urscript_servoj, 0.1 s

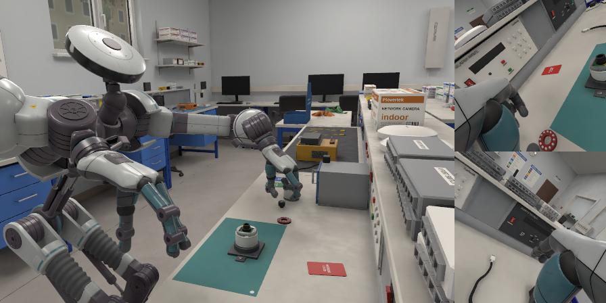R joints 65 114 -28 138 49 -54 77, 585 -484 193, 28 -16 -95, 91 -28 31, 119, tips 21 -14 152, 30 130 154, 6 130 154. L joints 111 52 -73 123 57 -64 40, 710 83 75, 11 -5 -99, -83 54 -12, 33, tips 23 -21 138, 24 -95 139, 9 -55 93. Torso joints 285. Base. Camera 877 -919 458, -32 92 -22, 94 33 -2
servoj([1.1267, 1.9958, -0.4932, 2.4173, 0.8610, -0.9419, 1.3483]) # right
rq_move(0) # right
set_thumb([0.021, -0.014, 0.152]) # right
set_index([0.030, 0.130, 0.154]) # right
set_middle([0.006, 0.130, 0.154]) # right
servoj([1.9326, 0.9099, -1.2794, 2.1434, 0.9944, -1.1251, 0.6980]) # left
rq_move(184) # left
set_thumb([0.023, -0.021, 0.138]) # left
set_index([0.024, -0.095, 0.139]) # left
set_middle([0.009, -0.055, 0.093]) # left
set_torso([0.285])
set_base([0.000, 0.000, 0.0000])

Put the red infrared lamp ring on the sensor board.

servoj([1.1261, 1.9951, -0.4942, 2.4175, 0.8593, -0.9422, 1.3490]) # right
set_middle([0.006, 0.130, 0.155]) # right
servoj([1.9341, 0.8969, -1.3077, 2.1085, 0.9948, -1.2082, 0.7921]) # left
set_thumb([0.024, -0.021, 0.138]) # left
set_middle([0.009, -0.054, 0.093]) # left
